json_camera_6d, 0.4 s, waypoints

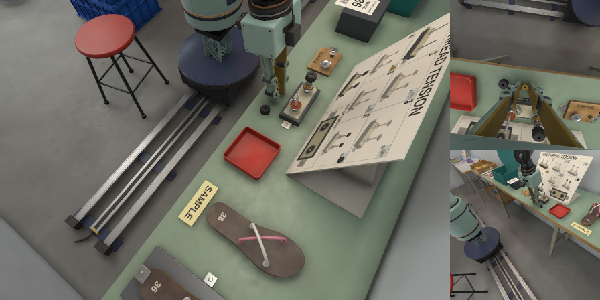R 146 -167 747, 21 54 82, 57 -75 34, 27. Camera 1381, -7 -46 -89
{"arm": {"position": [0.146, -0.167, 0.747], "rotation": [-0.796, -0.391, 0.462, 0.567, -0.749, 0.344], "gripper": 0.027}}

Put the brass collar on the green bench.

{"arm": {"position": [0.146, -0.166, 0.748], "rotation": [-0.797, -0.391, 0.461, 0.567, -0.749, 0.344], "gripper": 0.031}}
